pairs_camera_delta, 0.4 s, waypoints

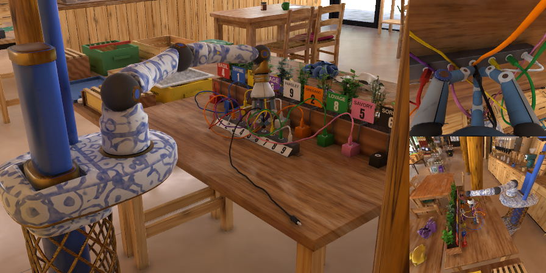R 222 -53 1720, 6 99 10, 4 10 -99, 6, tips 0 -14 145, 8 5 145, -9 5 145. Base. Camera 1505, -4 -92 -38

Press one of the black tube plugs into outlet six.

position x=+0 y=+9 z=+4 rotation rx=+0.3 ry=-0.2 rz=+0.3 grip=+32 thumb thumb_x=+0 thumb_y=+30 thumb_z=-22 index index_x=-37 index_y=-21 index_z=-39 middle middle_x=+37 middle_y=-21 middle_z=-38 | base forward=+0 left=+0 turn_left=+0.0
